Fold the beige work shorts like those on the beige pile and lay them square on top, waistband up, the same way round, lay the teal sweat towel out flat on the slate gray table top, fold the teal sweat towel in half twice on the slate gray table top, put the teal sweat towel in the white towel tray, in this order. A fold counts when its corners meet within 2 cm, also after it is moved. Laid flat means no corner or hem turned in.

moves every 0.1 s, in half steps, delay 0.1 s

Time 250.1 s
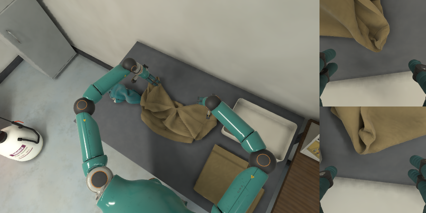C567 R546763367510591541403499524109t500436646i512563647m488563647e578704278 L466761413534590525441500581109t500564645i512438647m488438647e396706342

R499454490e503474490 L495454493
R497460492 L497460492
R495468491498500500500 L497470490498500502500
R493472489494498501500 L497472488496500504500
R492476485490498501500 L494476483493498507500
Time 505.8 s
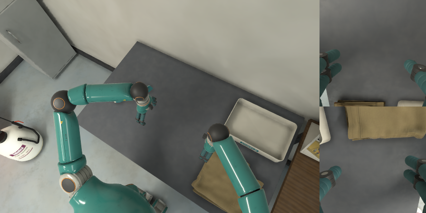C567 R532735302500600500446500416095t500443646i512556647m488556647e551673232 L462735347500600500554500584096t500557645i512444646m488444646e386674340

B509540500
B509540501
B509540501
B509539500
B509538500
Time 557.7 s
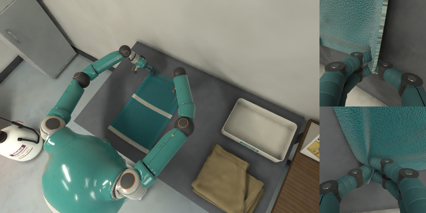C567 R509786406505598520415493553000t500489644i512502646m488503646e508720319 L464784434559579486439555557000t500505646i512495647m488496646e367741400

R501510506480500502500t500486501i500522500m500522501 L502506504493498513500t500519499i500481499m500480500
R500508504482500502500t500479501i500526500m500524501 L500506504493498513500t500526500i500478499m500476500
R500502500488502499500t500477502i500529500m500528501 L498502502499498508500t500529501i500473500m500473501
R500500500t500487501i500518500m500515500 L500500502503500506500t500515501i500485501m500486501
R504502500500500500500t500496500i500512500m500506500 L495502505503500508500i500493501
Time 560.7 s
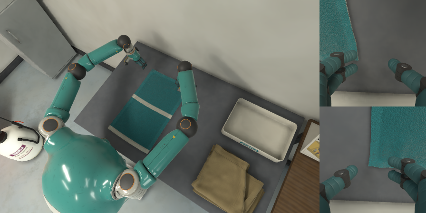C567 R514770397505599511409500542045t500469645i512530647m488531646e511712316 L445769441518598506426510567046t500532646i512469647m488470647e369722402

R492464481502488498500 L492464481505510507500
R492466485502488500500 L492468483503510508500
R494472487500488500500 L494472487503512508500
R497480490500488500500 L495480491505510507500
R497490494 L498490496503506506500
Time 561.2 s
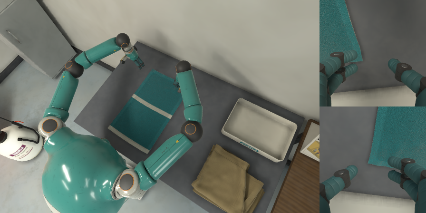C567 R512760392504599513405500530045t500469645i512530647m488531646e515707310 L443760436511599509434501575046t500532646i512469647m488470647e368716403

R500498498
hold
hold
R495502495498486500500e501492494 L499502490500512500500
R488502487498474500500 L498502480498526502500
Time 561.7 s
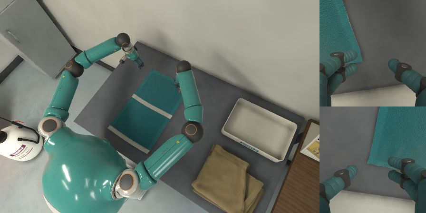C567 R512760392504599513404500528045t500469645i512530647m488531646e516706310 L443760436510599509435500576046t500532646i512469647m488470647e369716402

R484500482496470498500 L495502474498530504500
R481504478496470498500 L495502470498530504500
R479504474496470500500 L494502464498532504500
R478504470496470500500 L493502460498530504500
R474504471496470498500 L493504459498530504500
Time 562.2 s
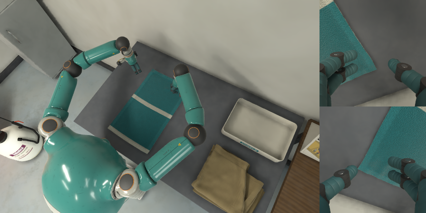C567 R507761385501599510400502497045t500469645i512530647m488531646e519706305 L441760427508600505462498593046t500532646i512469647m488470647e365717403

R474504469494470499500 L493504457498530504500
R472504467494470501500 L493504455498530504500
R472504467496470500500 L493504455498530504500
R472504467496470498500 L493504455498530504500
R472506467496470498500 L493504455498530504500
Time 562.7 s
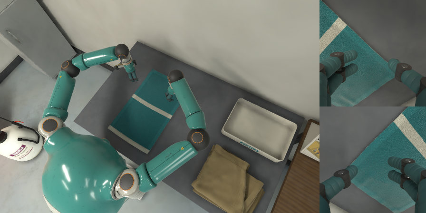C567 R499762376500600506405502468045t500469645i512530647m488531646e521706301 L439762414506600502491498600046t500532646i512469647m488470647e362717403

R472506469494470501500e505492489 L493506455498530504500
R474506471494470501500e503492492 L495506456498530504500
R475506473496470498500 L493506460498530504500
R477506474496470498500 L494506462498530504500
R479510478494470501500 L494510466499530506500
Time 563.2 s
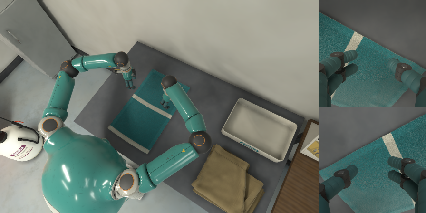C567 R492764367500600502418501442045t500469645i512530647m488531646e523705298 L437763403502600501519499598046t500532646i512469647m488470647e362718403

R480510482496472500500 L497508472498530504500
R482512484498478500500 L499512476498524502500
R484514486498484500500 L497516476498516500500
R484520486500486500500 L497520478500512500500
R484526486500488500500 L498524480500512500500
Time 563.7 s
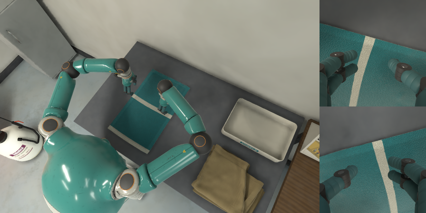C567 R487767363500600500432500427045t500469645i512530647m488531646e523707298 L436767396500600500539500592046t500532646i512469647m488470647e362720403

R486528487500488500500 L498528480500512500500
R487530489500486500500 L498530480500512500500
R489528491500488500500 L498528484500512500500
R491526491500488500500 L498526486500514500500
R491522493500486500500 L499520488500514500500
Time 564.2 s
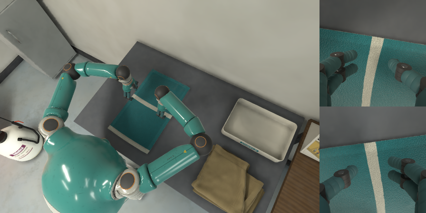C567 R484774360500600500440500420045t500469645i512530647m488531646e524710297 L436774391500600500549500587046t500532646i512469647m488470647e362724403

R493516495500488500500 L499514490500512500500
L500508496
R498502498
R500500500
hold
R500500500 L500502500
R500506500 L500508500
